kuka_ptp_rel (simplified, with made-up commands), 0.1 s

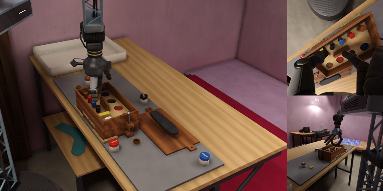R joints 17 67 40 131 74 -38 -165, 458 159 167, -1 0 -100, -11 99 1, 42, tips 0 -34 176, 30 122 159, 0 32 178, -30 124 157. Torso joints 788. Camera 889 -1025 891, -16 85 -51, 98 20 2

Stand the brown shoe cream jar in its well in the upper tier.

PTP_REL {A1 -1.19, A2 1.04, A3 1.60, A4 0.21, A5 -0.11, A6 -1.84, A7 4.20}
GRIP(48.1)
SET_torso({t1 1.0})
